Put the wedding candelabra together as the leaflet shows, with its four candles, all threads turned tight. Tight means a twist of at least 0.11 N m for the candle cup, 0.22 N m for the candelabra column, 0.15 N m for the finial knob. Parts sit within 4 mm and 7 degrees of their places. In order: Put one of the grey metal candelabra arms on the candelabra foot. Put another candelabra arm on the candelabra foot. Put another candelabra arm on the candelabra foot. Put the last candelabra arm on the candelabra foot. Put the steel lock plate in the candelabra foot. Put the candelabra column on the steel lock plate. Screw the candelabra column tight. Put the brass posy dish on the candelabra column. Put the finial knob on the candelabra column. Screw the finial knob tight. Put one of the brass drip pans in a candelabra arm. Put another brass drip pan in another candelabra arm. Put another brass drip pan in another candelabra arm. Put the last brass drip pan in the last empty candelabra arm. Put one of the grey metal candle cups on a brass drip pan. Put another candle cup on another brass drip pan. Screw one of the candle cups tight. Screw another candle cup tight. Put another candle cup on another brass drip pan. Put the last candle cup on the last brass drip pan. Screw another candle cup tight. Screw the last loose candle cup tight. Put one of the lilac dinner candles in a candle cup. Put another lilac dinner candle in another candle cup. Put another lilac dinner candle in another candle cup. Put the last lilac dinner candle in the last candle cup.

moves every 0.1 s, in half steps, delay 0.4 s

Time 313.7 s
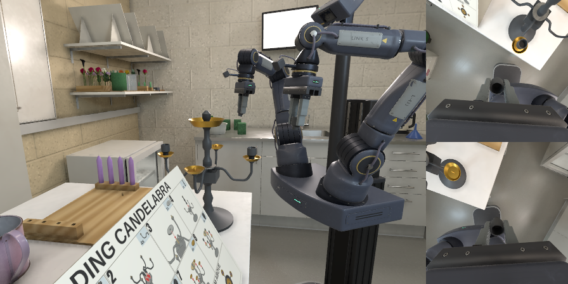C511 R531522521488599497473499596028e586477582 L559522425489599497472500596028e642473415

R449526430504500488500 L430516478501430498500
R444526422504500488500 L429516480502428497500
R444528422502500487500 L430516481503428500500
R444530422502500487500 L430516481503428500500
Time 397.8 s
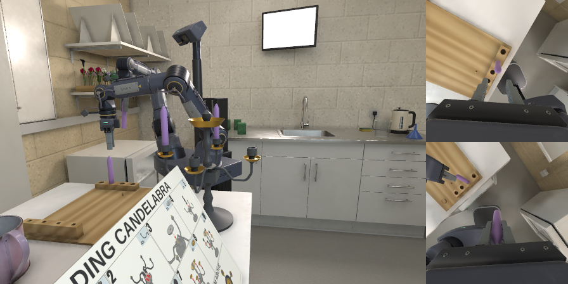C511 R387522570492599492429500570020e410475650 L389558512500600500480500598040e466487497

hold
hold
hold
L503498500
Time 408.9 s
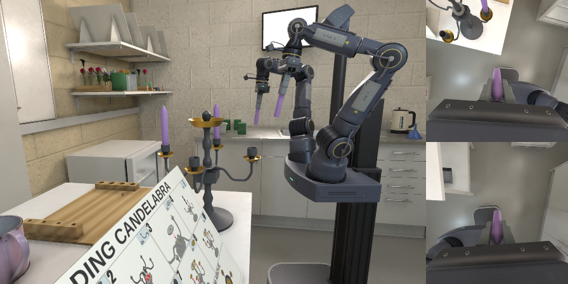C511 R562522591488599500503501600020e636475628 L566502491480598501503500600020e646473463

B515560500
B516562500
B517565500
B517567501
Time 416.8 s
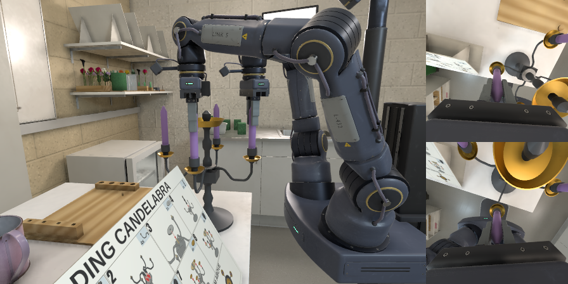C511 R530523435500600500477500597020e579466495 L487523408500600500503500600020e548479361

hold
R503502500500500500520 L502500501500500500520
hold
hold
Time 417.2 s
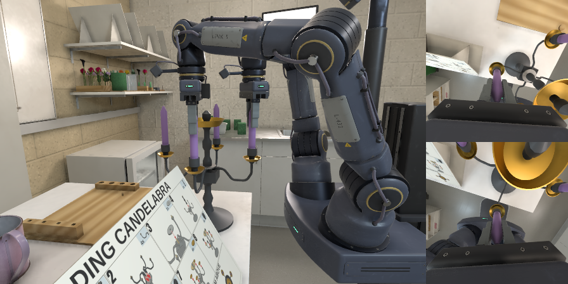C511 R529525435500600500477500597020e579466495 L487524408500600500503500600020e548479361

hold
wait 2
R504496501 L506496499
R512492504 L513492499
R521484505 L522484500
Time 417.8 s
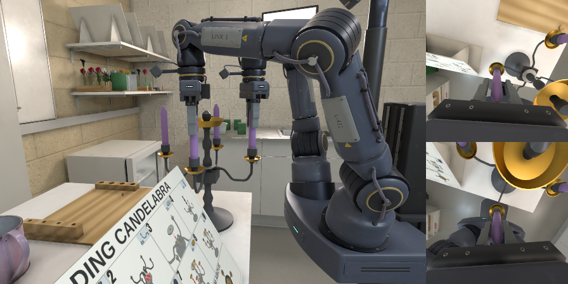C511 R529525435500600500477500597032e579466495 L487524408500600500503500600040e548479361

R529478508 L534476500
R533472516 L544474496500500500520
R526476533499504502500 L553480483499500502500e546486476
R515480552499506502520 L562490470499500504500
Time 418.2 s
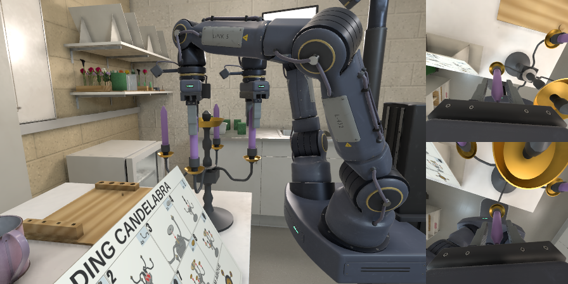C511 R530524435500600500477500597040e580466496 L488524408500600500503500600040e549478361

R505484574499510504500 L574500457500500507500
R498486591500514507500 L583504448500500507500
R495490601500516507500 L588506444500500507500
R492494602500516507500 L584506446500500507500
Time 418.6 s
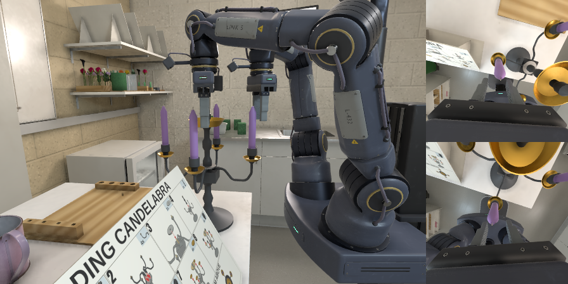C511 R536519439499600500478500598040e584467501 L496519406499600500503500600040e557475358

R491500601500516507500 L577508449500500507500
R493506598500516507500 L568506455500502507500
R494518586501514506500 L549504468
R493524573501512506500e532518527 L531502480500500503500
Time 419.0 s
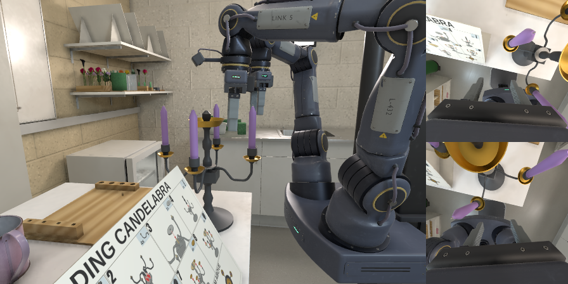C511 R535517457495600499487500599060e593469512 L513520396493600500503500600060e582470353

R493522549502508504500
R498516528500506503500 L502500497
R499508512
R500502503502500501500
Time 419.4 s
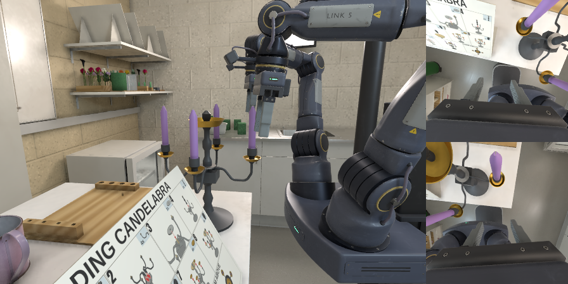C511 R534518478490600499499501600060e603474520 L528522387488599500504500600060e606470357

hold
hold
hold
hold
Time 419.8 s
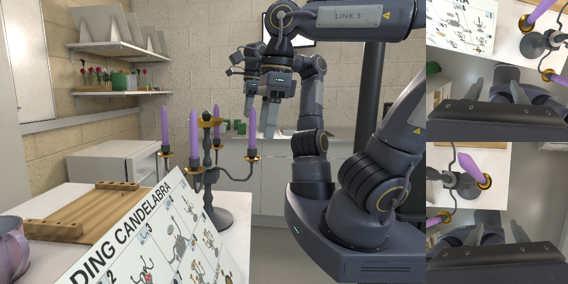C511 R532522485488599500504501600060e607476523 L529522386488599501504500600060e609470358

hold
L501500498
hold
hold
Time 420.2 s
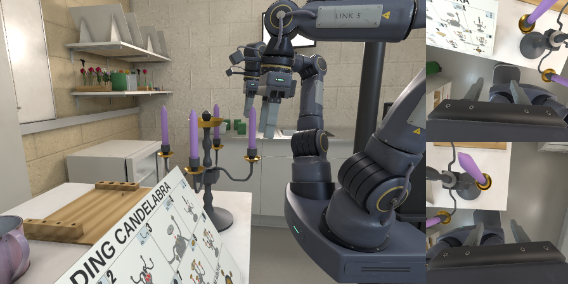C511 R532522485488599500503500600060e607476523 L529522385488599500504500600060e609470358

hold
hold
hold
hold
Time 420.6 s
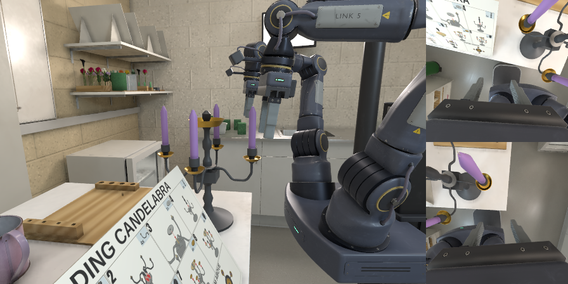C511 R532522485488599500503500600060e607476523 L529522385488599500504500600060e609470358

hold
hold
hold
hold
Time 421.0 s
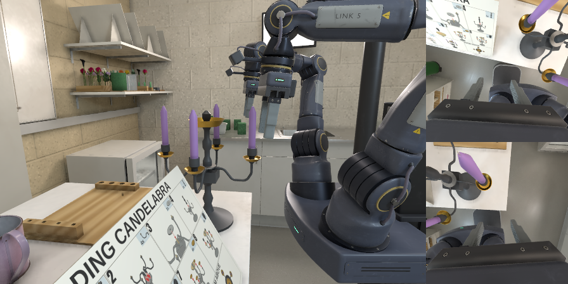C511 R532522485488599500503500600060e607476523 L529522385488599500504500600060e609470358

done
